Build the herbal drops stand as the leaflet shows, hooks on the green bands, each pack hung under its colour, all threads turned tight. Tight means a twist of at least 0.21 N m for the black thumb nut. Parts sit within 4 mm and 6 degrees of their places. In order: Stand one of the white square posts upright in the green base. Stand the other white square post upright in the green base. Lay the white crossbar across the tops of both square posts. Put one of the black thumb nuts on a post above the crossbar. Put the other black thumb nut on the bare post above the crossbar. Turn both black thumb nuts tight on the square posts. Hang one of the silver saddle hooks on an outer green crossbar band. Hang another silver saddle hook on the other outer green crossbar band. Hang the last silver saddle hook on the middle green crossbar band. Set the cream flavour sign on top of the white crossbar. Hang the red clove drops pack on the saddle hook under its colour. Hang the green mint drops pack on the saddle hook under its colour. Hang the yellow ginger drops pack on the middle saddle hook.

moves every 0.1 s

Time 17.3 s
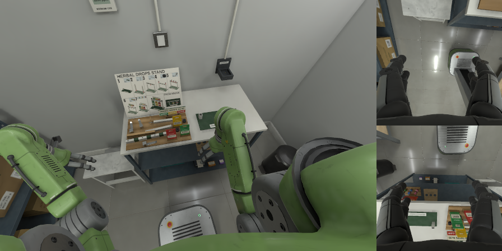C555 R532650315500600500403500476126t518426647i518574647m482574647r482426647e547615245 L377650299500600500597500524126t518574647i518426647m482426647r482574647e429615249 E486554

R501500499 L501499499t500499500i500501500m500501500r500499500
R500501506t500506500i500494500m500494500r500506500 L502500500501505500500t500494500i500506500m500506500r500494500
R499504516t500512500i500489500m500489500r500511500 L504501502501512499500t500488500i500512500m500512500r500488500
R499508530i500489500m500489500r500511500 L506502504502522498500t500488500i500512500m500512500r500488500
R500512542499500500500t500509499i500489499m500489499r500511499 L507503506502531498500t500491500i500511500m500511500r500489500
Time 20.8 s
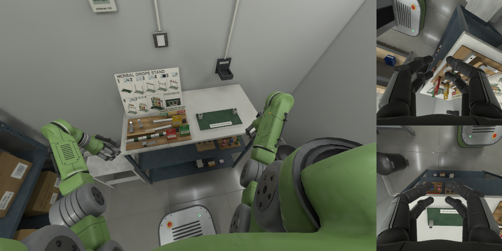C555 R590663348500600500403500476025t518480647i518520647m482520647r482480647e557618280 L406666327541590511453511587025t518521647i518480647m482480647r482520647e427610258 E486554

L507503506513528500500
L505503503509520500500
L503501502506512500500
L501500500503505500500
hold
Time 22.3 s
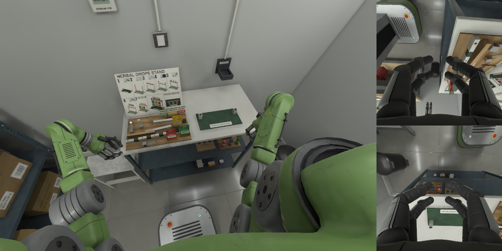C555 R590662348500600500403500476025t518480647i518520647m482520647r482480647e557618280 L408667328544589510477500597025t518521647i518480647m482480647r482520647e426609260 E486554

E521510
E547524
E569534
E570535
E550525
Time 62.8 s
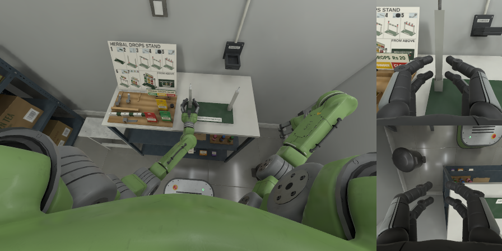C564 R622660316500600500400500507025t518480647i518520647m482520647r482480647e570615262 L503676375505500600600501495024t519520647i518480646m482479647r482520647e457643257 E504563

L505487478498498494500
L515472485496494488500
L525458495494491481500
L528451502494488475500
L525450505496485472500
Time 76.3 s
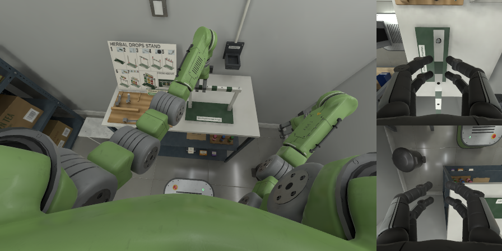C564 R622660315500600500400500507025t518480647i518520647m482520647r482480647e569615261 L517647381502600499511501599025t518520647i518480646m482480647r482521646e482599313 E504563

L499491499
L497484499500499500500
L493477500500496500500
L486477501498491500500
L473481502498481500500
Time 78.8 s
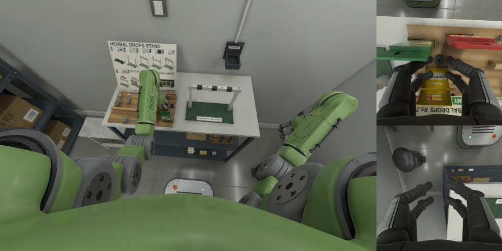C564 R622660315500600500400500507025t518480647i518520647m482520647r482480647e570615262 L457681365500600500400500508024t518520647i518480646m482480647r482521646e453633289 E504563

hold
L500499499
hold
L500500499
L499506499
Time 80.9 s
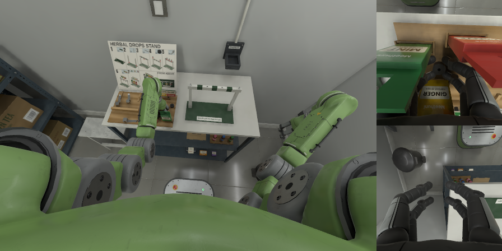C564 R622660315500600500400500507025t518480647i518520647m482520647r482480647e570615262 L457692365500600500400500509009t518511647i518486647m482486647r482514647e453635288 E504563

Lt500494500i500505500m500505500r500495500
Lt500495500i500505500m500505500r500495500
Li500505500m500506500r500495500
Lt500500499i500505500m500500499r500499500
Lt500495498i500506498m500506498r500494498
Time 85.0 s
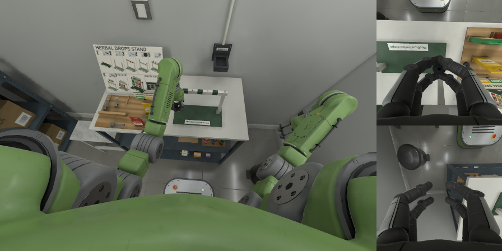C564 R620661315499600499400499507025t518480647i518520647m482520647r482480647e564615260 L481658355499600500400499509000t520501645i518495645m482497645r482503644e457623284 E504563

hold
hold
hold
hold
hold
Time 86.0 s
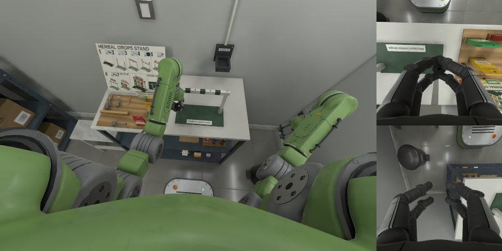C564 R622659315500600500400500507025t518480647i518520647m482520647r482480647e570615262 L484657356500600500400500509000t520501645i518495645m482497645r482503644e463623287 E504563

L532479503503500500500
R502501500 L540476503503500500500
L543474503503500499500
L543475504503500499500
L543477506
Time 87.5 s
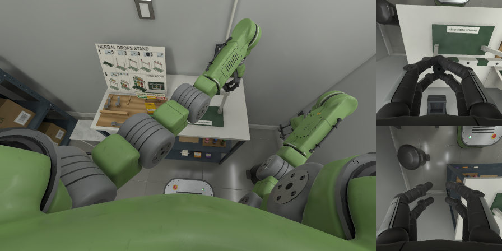C564 R622660315500600500400500507025t518480647i518520647m482520647r482480647e569615261 L549635369499600500400499508000t520501645i518495645m482497645r482503644e501587310 E504563

hold
hold
hold
hold
L500501499
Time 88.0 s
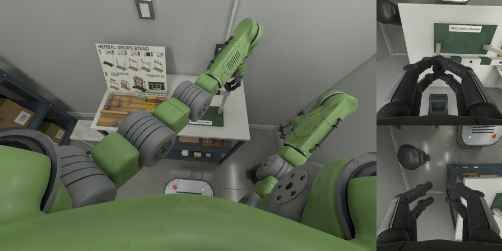C564 R622660315500600500400500507025t518480647i518520647m482520647r482480647e569615262 L550635370500600500400500508000t520501645i518495645m482497645r482503644e502586311 E504563

L501503499
L500505499t498486492
L499505498
L499504499
L498504499
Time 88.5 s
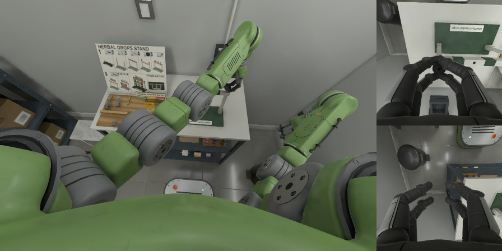C564 R622660315500600500400500507025t518480647i518520647m482520647r482480647e569615262 L551638370500600500400500508000t520501645i518495646m482497645r482503644e502586311 E504563

L498505498
L498506498
L499505498
L498507498
L497508498
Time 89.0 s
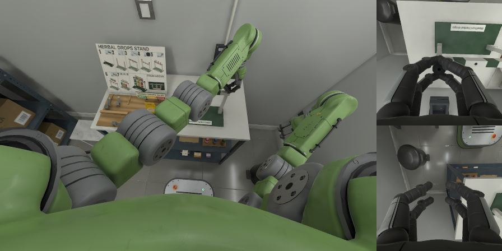C564 R622660316500600500400500507025t518480647i518520647m482520647r482480647e569615262 L551639371501600501400501508000t520501645i518494646m482497644r482503644e502586311 E504563

L498498498
hold
hold
hold
L498498498
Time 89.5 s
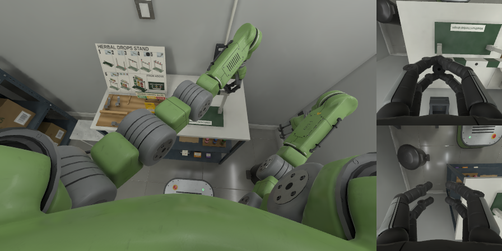C564 R622660315500600500400500507025t518480647i518520647m482520647r482480647e569615261 L551639370500600500400500508000t520501645i518494646m482497644r482503645e502586310 E504563

hold
L498497497
L498495497
L498496497501500500500
L498500498
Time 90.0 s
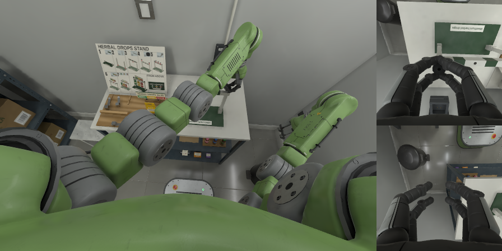C564 R622660315500600500400500507025t518480647i518520647m482520647r482480647e569615262 L551638370500600501400500508000t520501645i518495646m482497644r482503645e502586311 E504563

L498504498
L498504498
L498504498
L498504498t499485492
L498504498t499486493
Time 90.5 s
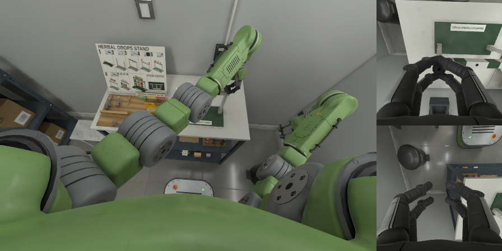C564 R622660315500600500400500507025t518480647i518520647m482520647r482480647e569615262 L551640370500600501400500508000t520501645i518494646m482497644r482503645e502588310 E504563

hold
Lt498486492
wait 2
Lt498488493i500520489m500517490r500482490
Lt499498497i500509495m500506496r500493496
Lt499511501i500495500m500492501r500507501
Lt499516502i500488501m500486502r500513502
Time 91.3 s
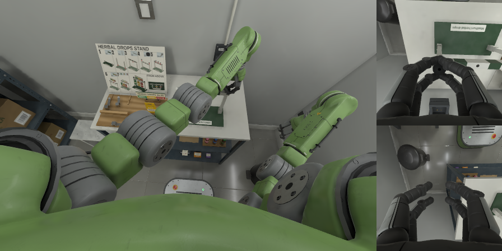C564 R622660315500600500400500507025t518480647i518520647m482520647r482480647e569615262 L551641370500600501400500508000t520503644i518495645m482497644r482504644e502588310 E504563

Lt499517502i500486502m500484503r500515502
Lt499510501i500487502m500485503r500513502
Lt499503500r500505501
Lt500499500i500499500m500498500r500501500
Li500502500m500502500r500498500
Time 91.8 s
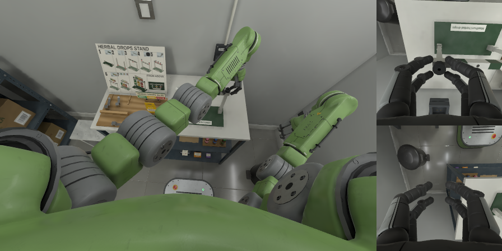C564 R622660315500600500400500507025t518480647i518520647m482520647r482480647e569615262 L551641370500600501400500508021t518518647i518480647m482480647r482518647e502588310 E504563

hold
L498498498r500499500
hold
L498494498
L498487498
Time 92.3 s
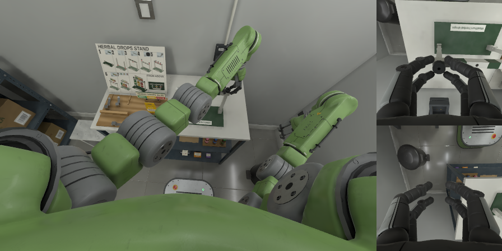C564 R622660315500600500400500507025t518480647i518520647m482520647r482480647e569615261 L551640370500600501400500508018t519517647i518483647m482482647r482517647e502588310 E504563

L491482498500502500500
L479482498501504500500
L464487497502506500500
L452493496502509500500
L445498496502511501500
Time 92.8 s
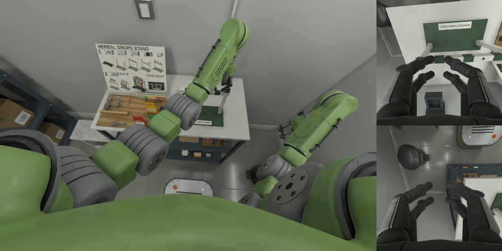C564 R622660315500600500400500507025t518480647i518520647m482520647r482480647e569615262 L536633370501600504402500519018t519517647i518483647m482482647r482517647e494597308 E504563

L442500496502511501500
L443500496502510501500
L443500496502510502500
L443500496502511502500
L443500497502511502500
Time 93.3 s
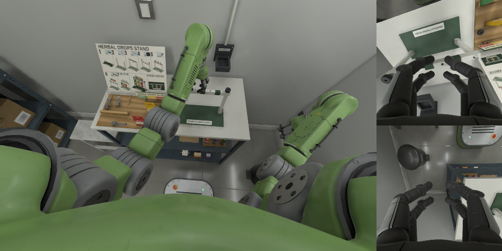C564 R622660315500600500400500507025t518480647i518520647m482520647r482480647e570615262 L507633368501600509407498538018t519517647i518483647m482482647r482517647e478605301 E504563

L444500497502511501500
L443500497502511501500
L444504498502511502500
L446512499501512502500
L451522501499512502500
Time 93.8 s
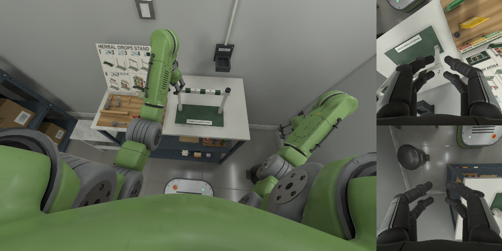C564 R622660315500600500400500507025t518480647i518520647m482520647r482480647e570615262 L479637368502599512417495556018t519517647i518483647m482482647r482517647e463609294 E504563

L459533504498512501500
L467542506498512501500
L475547507497511501500
L479549508497511502500
L481550508497510502500
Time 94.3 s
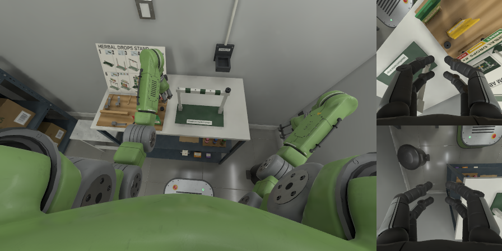C564 R622660315500600500400500507025t518480647i518520647m482520647r482480647e570615262 L464660372502600506431497572018t519517647i518483647m482482647r482517647e456619294 E504563

L482549507497510501500
L483547507497510501500
L485540506498508501500
L489530504499506501500
L493519502500504501500
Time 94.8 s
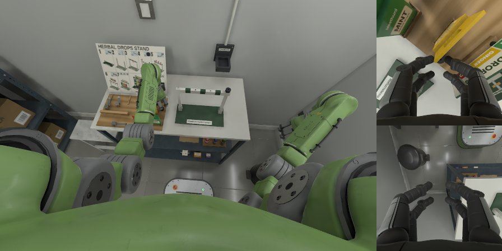C564 R622660315500600500400500507025t518480647i518520647m482520647r482480647e570615262 L457681375501600500442500582018t519517647i518483647m482482647r482517647e453623298 E504563

L496508500500502500500
L499501499
hold
hold
L500507500
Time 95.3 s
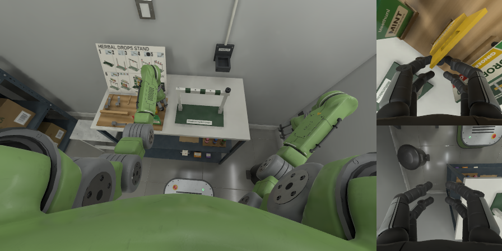C564 R622660315500600500400500507025t518480647i518520647m482520647r482480647e570615262 L457682376501600500443500582018t519517647i518483647m482482647r482517647e453624298 E504563

L501514501500499501500
L501517500
L500515499
L499513499
L499510499
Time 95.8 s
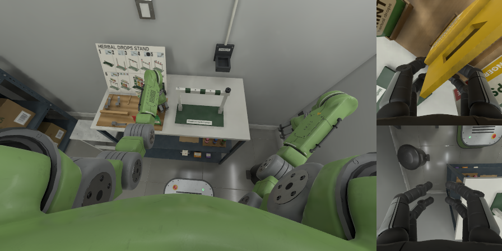C564 R622660315500600500400500507025t518480647i518520647m482520647r482480647e570615262 L457691376500600500442500582018t519517647i518483647m482482647r482517647e453625299 E504563

L499505499
hold
hold
Lt500497500i500503500m500504500r500497500
Lt500495500i500505500m500506500r500495500
Lt500495500i500505500r500495500
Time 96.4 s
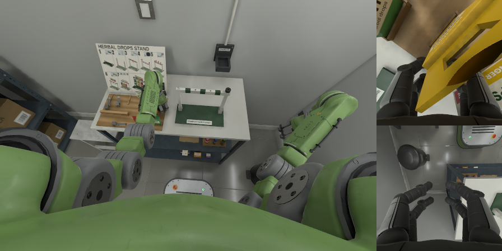C564 R622660315500600500400500507025t518480647i518520647m482520647r482480647e570615262 L457692376500600500442500582012t519514647i518486647m482486647r482514647e453625299 E504563

Lt500495500i500505500m500506500r500494500
Lt500495500i500505500m500506500r500494500
Lt500495500i500505500m500506500r500494500
Lt500495500i500506500m500506500r500494500
Lt500495500i500506500
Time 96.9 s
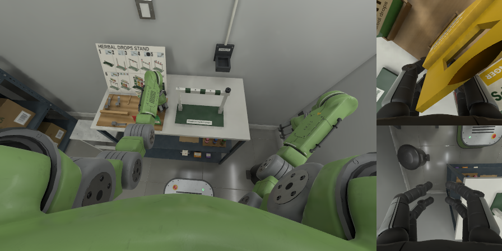C564 R622660315500600500400500507025t518480647i518520647m482520647r482480647e570615262 L457692376500600500442500582000t519507647i518492647m482493648r482507647e453625299 E504563

Lt500493497i500510496m500511495r500490496
Lt500487493i500519490m500521489r500480490
Lt500484492i500523487m500524487r500476487
Lt499484492i500523487m500525486r500475486
Lm500522487r500476486
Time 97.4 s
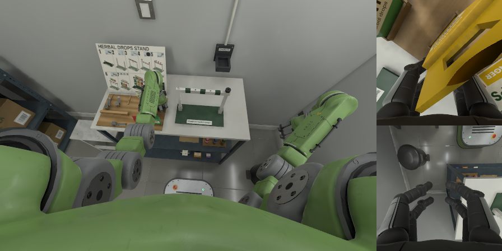C564 R622660315500600500400500507025t518480647i518520647m482520647r482480647e570615262 L457692376500600500442500582000t520503645i518496646m482499645r482505647e453625298 E504563

Lt499490495i500516492m500515492r500482490
Lt499492496i500514493m500513493r500484492
L500498499
L500491499t499491495i500515492m500514492r500483491
L500482499m500515492
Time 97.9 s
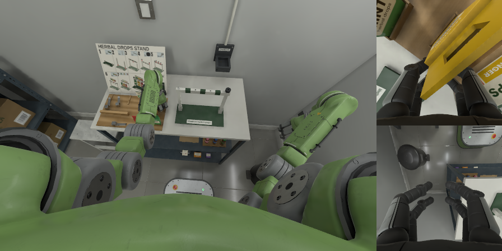C564 R622660315500600500400500507025t518480647i518520647m482520647r482480647e570615262 L457689376500600500442500582000t520502645i518496646m482498645r482504647e453625298 E504563

L500474501501498500500t499490495i500516492r500482491
L501467504501493499500i500518491m500517491r500481490
L503462509502482497500t499489494i500519490m500518490r500479489
L505459516504472496500i500519489r500479488
L507459519504467495500
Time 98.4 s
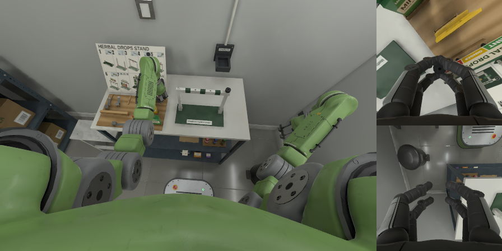C564 R622660315500600500400500507025t518480647i518520647m482520647r482480647e570615262 L459671381503600505421499561000t520502645i518496646m482498646r482504647e453621301 E504563

L508458520504467495500t498488493m500519489
L508458519505467495500i500520489r500478488
L508459517505466495500t498487493m500520488r500478487
L508462514504466495500t499486492i500522487m500521487r500476486
L508465510504466496500
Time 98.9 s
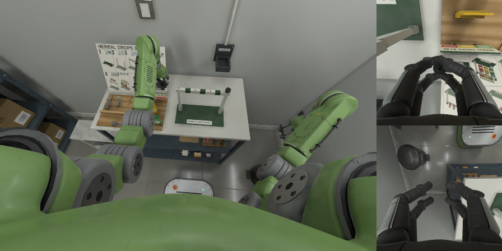C564 R622660315500600500400500507025t518480647i518520647m482520647r482480647e570615262 L464650391505599516400505504000t520503645i518496646m482498645r482504647e455614307 E504563

L509472505502466496500
L510478501501466496500
L510484498499466497500m500522487
L511487496498466497500
L511489495498465497500
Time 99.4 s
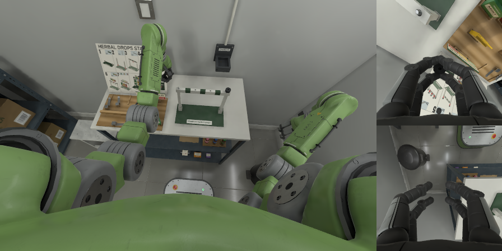C564 R622660315500600500400500507025t518480647i518520647m482520647r482480647e570615262 L469641391500598518417510445000t520502645i518496646m482498645r482504647e459611310 E504563

L511489494498465497500
L511491492497466496500
L512491491497466496500
L513492490497466496500
L513492489497466496500
